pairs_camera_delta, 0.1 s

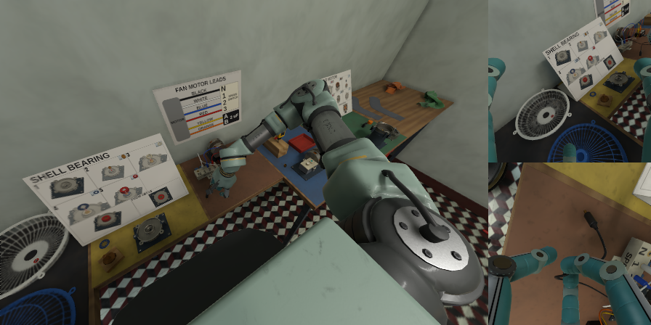R -106 112 712, -29 54 79, -40 -82 41, 9, tips 0 -24 147, 1 -3 140, -7 6 146. L -569 303 129, 2 -54 84, 98 -16 -13, 142, tips 0 82 147, 71 -41 147, -71 -41 147. Base. Head -33 48. Camera 676, 0 -67 -74

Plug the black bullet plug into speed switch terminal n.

R: position x=+19 y=+8 z=+19 rotation rx=+0.0 ry=-3.0 rz=-3.4 grip=-9 thumb thumb_x=+0 thumb_y=+0 thumb_z=+0 index index_x=-1 index_y=+4 index_z=+1 middle middle_x=+6 middle_y=-5 middle_z=-4 | L: position x=+0 y=+0 z=+0 rotation rx=+0.0 ry=-0.1 rz=+0.0 | base forward=+0 left=+0 turn_left=+0.0 | head pan=+0.1 tilt=+0.0
